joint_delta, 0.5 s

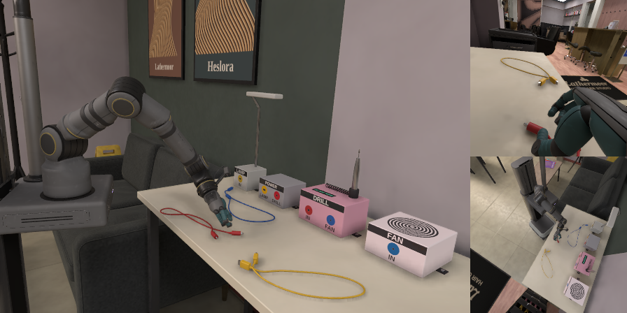R joints 41 52 41 107 73 -66 4, 531 -172 34, 56 -16 -81, -28 -96 0, 13, tips 14 21 90, 14 57 92, 6 37 62. Torso joints 537. Base. Camera 277 -1050 460, 27 93 -23, 96 -27 4

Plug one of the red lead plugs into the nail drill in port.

R482565482448463497509499t500500500i499500500m500500500 T501
